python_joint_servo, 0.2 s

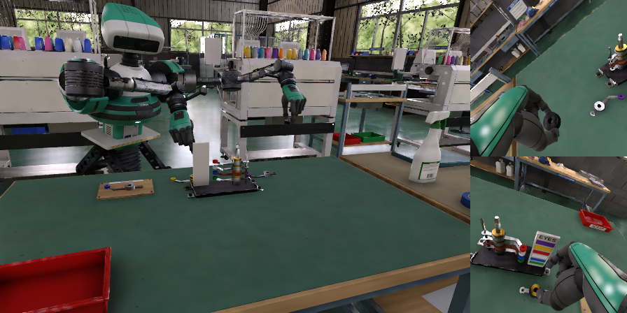R joints 112 31 -100 126 62 -103 150, 455 -61 125, 23 19 -96, 60 -80 -1, 26, tips 15 18 125, 15 75 126, 6 43 70, -10 41 62, -22 39 55. L joints 101 47 -75 68 94 -69 -16, 666 259 204, 0 0 -100, -81 59 0, 15, tips 15 -26 124, 15 -67 125, 7 -45 63, -10 -43 56, -22 -42 51. Torso joints 198. Base. Camera 1130 -818 428, -52 79 -31, 83 56 3
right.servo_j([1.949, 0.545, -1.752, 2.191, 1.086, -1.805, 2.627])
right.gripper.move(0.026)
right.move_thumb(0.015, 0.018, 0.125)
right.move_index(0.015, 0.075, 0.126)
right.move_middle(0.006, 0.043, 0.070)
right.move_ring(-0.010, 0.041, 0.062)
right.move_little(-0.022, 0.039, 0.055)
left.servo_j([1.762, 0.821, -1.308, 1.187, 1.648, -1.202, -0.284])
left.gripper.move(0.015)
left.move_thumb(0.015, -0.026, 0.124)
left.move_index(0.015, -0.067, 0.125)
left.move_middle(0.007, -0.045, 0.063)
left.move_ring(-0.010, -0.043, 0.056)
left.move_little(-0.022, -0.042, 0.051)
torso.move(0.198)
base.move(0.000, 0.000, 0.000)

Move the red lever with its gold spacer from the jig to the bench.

right.servo_j([2.013, 0.512, -1.686, 2.103, 1.168, -1.820, 2.544])
right.gripper.move(0.027)
right.move_thumb(0.015, 0.019, 0.125)
right.move_index(0.015, 0.076, 0.126)
right.move_middle(0.006, 0.043, 0.074)
right.move_ring(-0.009, 0.041, 0.063)
right.move_little(-0.021, 0.039, 0.057)
left.servo_j([1.759, 0.820, -1.309, 1.184, 1.649, -1.200, -0.286])
left.gripper.move(0.000)
left.move_thumb(0.016, -0.039, 0.120)
left.move_index(0.017, -0.054, 0.121)
left.move_little(-0.021, -0.042, 0.051)
torso.move(0.199)
